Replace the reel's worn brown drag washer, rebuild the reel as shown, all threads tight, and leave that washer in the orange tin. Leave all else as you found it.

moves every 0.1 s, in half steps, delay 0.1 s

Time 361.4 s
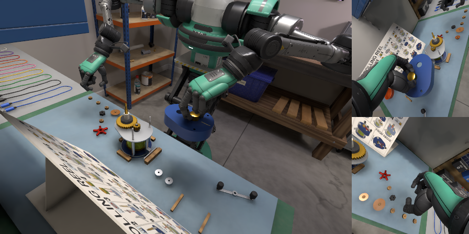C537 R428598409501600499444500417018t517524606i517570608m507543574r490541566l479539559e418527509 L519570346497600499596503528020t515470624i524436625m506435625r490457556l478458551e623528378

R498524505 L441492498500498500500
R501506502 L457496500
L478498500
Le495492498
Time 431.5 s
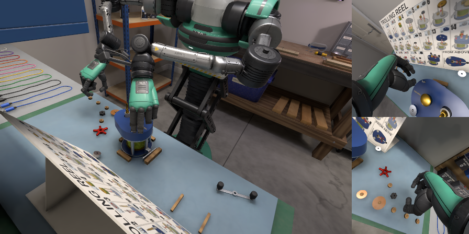C537 R427605410500600500444500417018t517524606i517570608m507543574r490541566l479539559e418529508 L479589349501600497483503598013t515467624i524439626m506439625r490459563l478460557e560543373

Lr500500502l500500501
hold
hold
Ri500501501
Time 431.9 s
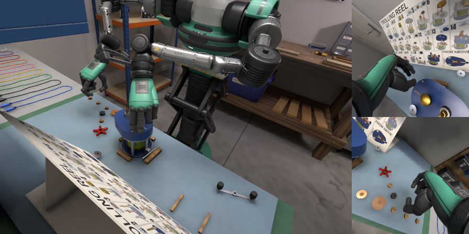C537 R427605410500600500444500417018t517524606i517570608m507543574r490541566l479539559e418529508 L479589349501600497483503598013t515468624i524439626m506439625r490460566l478461559e560543373

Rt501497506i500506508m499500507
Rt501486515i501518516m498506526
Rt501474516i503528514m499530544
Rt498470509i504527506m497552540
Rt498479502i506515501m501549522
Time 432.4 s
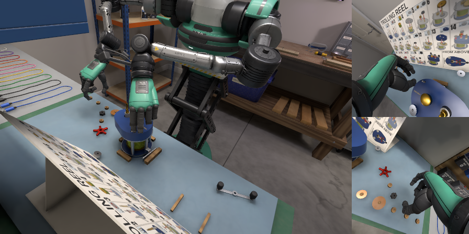C537 R427605410500600500444500417046t518509621i518590624m504551604r490541566l479539559e418529508 L479589349501600497483503598013t515468624i524439626m506439625r490460566l478461559e560543373

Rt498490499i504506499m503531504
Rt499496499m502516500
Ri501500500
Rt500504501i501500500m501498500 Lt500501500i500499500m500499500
